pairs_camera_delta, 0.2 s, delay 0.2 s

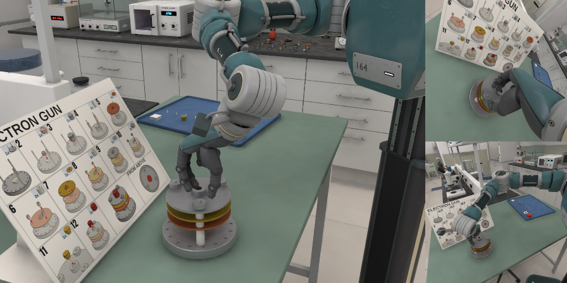R -21 83 737, 2 92 40, -76 -25 60, 32, tips 15 23 124, 24 70 126, 6 70 125, -10 40 66, -22 39 60. Base. Camera 523, -1 -91 -41

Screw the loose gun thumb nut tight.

position x=-3 y=+11 z=+1 grip=+1 thumb thumb_x=+0 thumb_y=+1 thumb_z=+0 index index_x=+0 index_y=-1 index_z=+0 middle middle_x=+0 middle_y=-1 middle_z=+0 ring ring_x=+0 ring_y=+0 ring_z=+0 little little_x=+0 little_y=+0 little_z=+0
